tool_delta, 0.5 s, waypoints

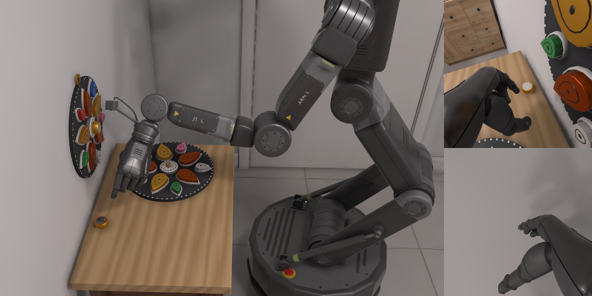R -152 373 1487, -80 19 -56, -59 -11 80, 96, tips 15 -12 123, 21 106 124, 4 106 125, -13 107 122, -28 104 102. L -268 853 950, -44 90 0, 1 0 100, 31, tips 15 -15 124, 15 -79 125, 6 -44 73, -10 -40 64, -22 -39 58. Base. Camera 1685, 0 61 79, 100 0 0

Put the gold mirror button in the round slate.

R500500501 L517433538478500546500t500500500i500500500m500500500r500500502l501500502 B500500500
